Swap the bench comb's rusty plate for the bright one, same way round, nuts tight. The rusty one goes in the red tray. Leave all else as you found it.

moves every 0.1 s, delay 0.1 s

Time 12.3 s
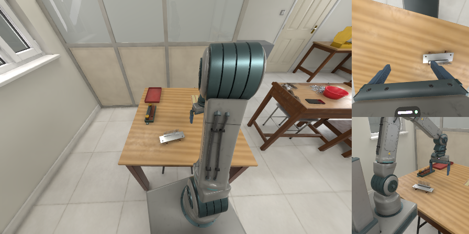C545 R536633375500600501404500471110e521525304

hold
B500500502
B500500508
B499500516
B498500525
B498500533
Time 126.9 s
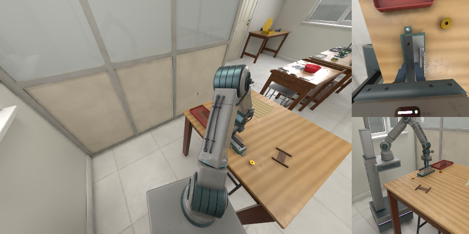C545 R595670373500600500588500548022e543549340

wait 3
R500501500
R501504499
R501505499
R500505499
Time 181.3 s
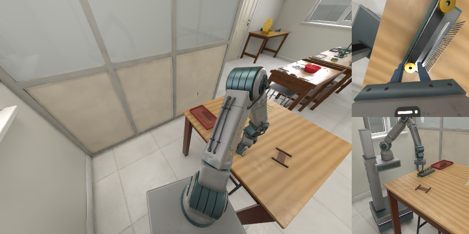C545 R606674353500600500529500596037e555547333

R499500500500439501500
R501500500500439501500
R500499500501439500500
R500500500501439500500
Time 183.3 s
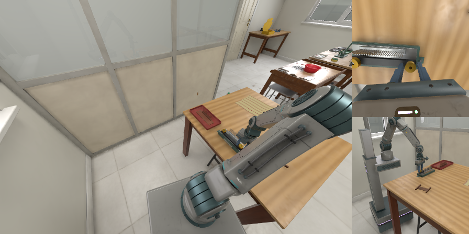C545 R606674353500600500572500430037e586548301

R500499500500492500463
hold
R500500500
hold
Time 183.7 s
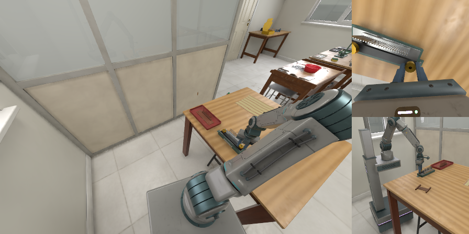C545 R606674353500600500580500440028e586548300

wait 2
R500500500500514500500
R500500500500529500500
R500500500500544500500
R500500500500554500500
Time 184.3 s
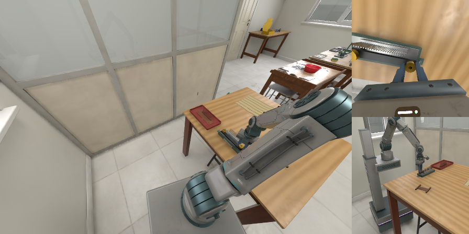C545 R606674353500600500567500426028e585548302

R500501500500560500500
R500501500500561499500
R500501500499561499500
R500501500499561500500
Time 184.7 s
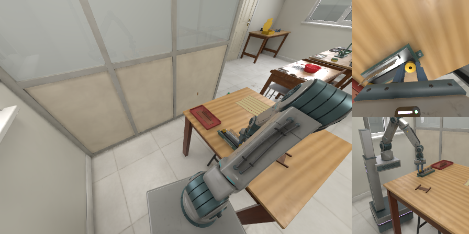C545 R606674353500600500482500402028e577545310

R500501500499561500500
R500501500499561500500
R500501500499561500500
R499501500499561500500
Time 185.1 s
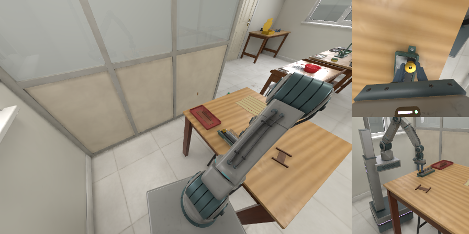C545 R606674353500600501414500450028e571544316

R499501499499561500500
R499501499499560500500
R499501499499560500500
R499501500499561500500
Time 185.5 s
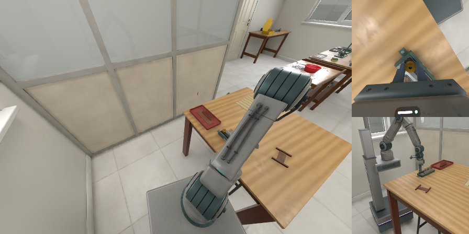C545 R606674353500600501403500523028e566544321

R499501500499561501500
R499501500499561501500
R499501500499561500500
R499501500499561500500
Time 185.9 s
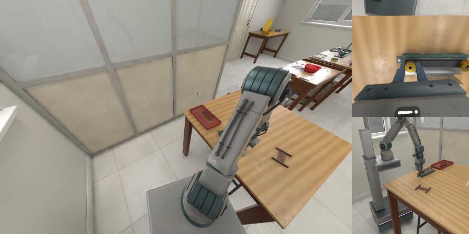C545 R606674353500600501464499593028e559546329

R499501500499561500500
R499501500499561500500
R499501500499561500500
R499501500499561501500
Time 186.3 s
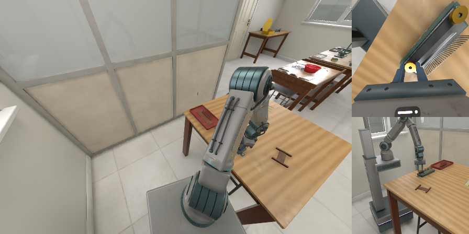C545 R606674353500600501538499592028e554547335

R499501500499561501500
R500500500499560501500
R500500500499561500500e481516521
R500501500499561500500
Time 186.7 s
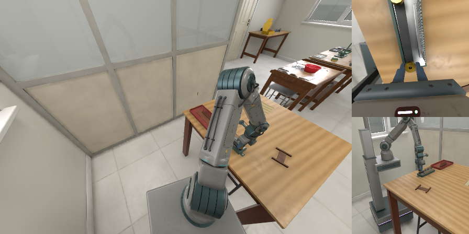C545 R606674353500600501595500531028e547552342

R500501500499561500500
R500500500499559500500
R500500500499550500500
R500500500499538500500
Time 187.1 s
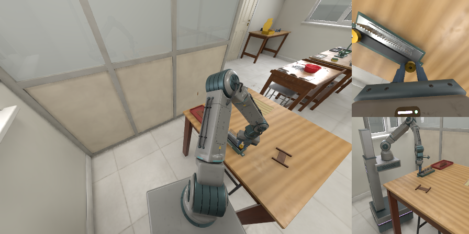C545 R606674352500600500580500440028e539559350

R500500500500522500500
hold
hold
hold
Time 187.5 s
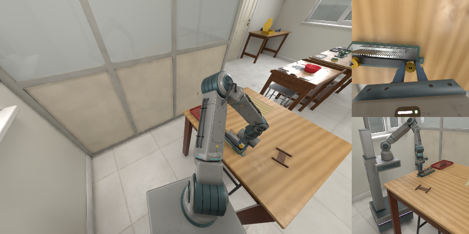C545 R606674353500600500561500421028e538561352

R500500500500500500510
R500500500500500500509
hold
hold
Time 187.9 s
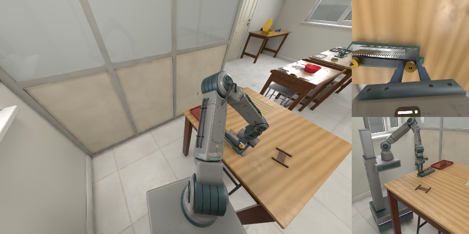C545 R606674353500600500561500421037e538561352

R500500500500492500500
R500500500500480500500
R500500500500465500500
R500500500500451500500
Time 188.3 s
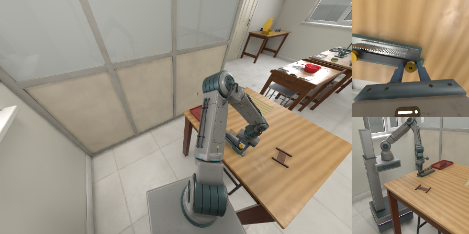C545 R606674353500600500580500440037e539559350

R500500500500442500500
R500499500501439501500
R500499499501439501500
R500500500500439500500
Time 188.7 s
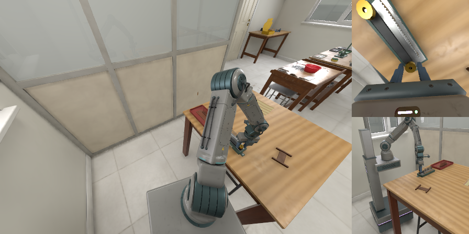C545 R606674353500600500600500509037e544554345

R499500500500439500500
R499500500500439500500
R500500499501439501500
R500500500501439501500
